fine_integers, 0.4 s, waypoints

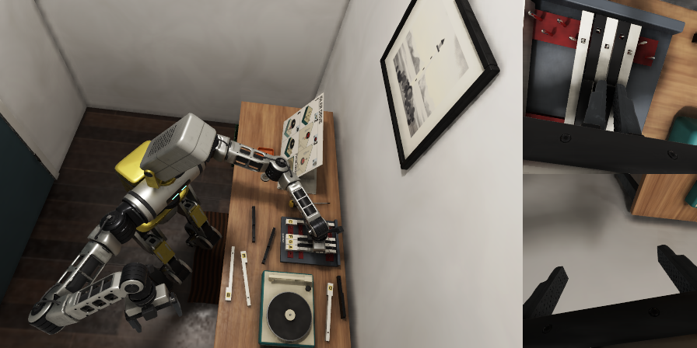R 357 -343 315, 40 -15 -91, 53 85 9, 110. L 627 269 60, 21 14 -97, 55 -83 0, 10. Base. Camera 581 -343 1404, -23 47 -85, 80 59 11
35718,-34284,31518,7696,25917,-491,11000,62743,26904,6028,-29134,-8783,-3818,1027,0,0,0

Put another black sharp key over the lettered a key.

35809,-34192,31537,7698,25930,-520,11000,62738,26933,5925,-29125,-8868,-3769,2527,0,-1,-2
